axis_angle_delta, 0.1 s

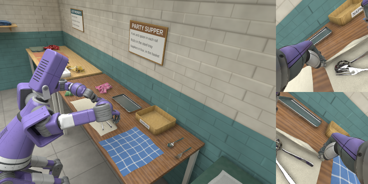R 582 -85 60, 8 0 -100, 100 1 8, 0, tips 14 38 125, 21 50 125, 4 48 126, -13 47 122. L 578 120 62, 8 0 -100, -100 0 -8, 0, tips 15 -37 126, 23 -48 125, 8 -48 126, -10 -43 56. Base. Camera -7 -1060 937, 57 68 -46, 79 -61 7

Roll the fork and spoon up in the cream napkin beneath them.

right position: 1.9 -0.1 0.0; rotation: 0.16 0.99 -0.02 1.5; gripper: 0.0; thumb: 0.3 2.7 -1.1; index: -0.1 -1.4 -0.6; middle: 0.1 -0.8 -0.4
left position: 1.8 0.1 -0.1; rotation: 0.00 1.00 0.03 1.8; gripper: 0.1; thumb: 0.2 -2.8 -1.1; index: -0.3 1.0 -0.5; middle: -0.4 1.1 -0.7; ring: 0.0 0.0 0.0
base: 0.0 0.0 0.0
